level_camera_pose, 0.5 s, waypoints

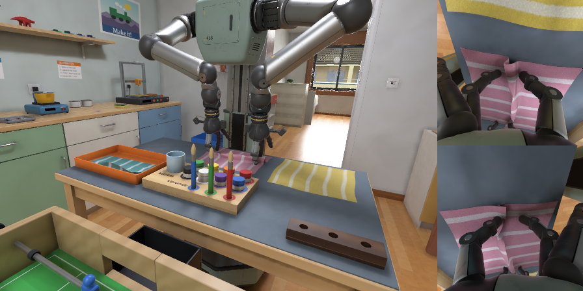R -11 296 929, 7 99 12, 46 -14 88, 29, tips 0 -23 145, 23 102 129, 0 23 147, -23 103 129. L 160 296 835, 7 99 13, -45 14 -88, 31, tips 0 25 145, 23 -102 129, 0 -23 147, -23 -103 129. Base. Camera 318, 1 29 96, 100 -2 0
R497574482507599512546486588029t500500500i500500500m500500500r500500500 L540574459507599513455514412031t500500500i500500500m500500500r500500500 B500500500

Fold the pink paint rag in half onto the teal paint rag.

R498574483505599509546489588026t500503499 L540574459507599513455515412028t500497500
